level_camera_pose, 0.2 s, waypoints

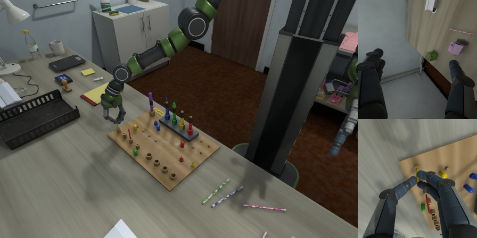R -294 682 795, 0 100 0, 84 0 54, 0, tips 0 -8 146, 12 8 148, -12 6 147. L 366 369 352, -52 51 -69, 31 86 41, 126, tips 0 75 145, 12 -74 147, -12 -74 147. Base. Camera 775, 0 65 76, 100 1 0
R426671449500600500584500554000t500500500i500500500m500500500 L591592338448551431531586541126t500500500i500500500m500500500 B500500500

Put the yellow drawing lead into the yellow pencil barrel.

R427670449t500504498i500495498m500499499
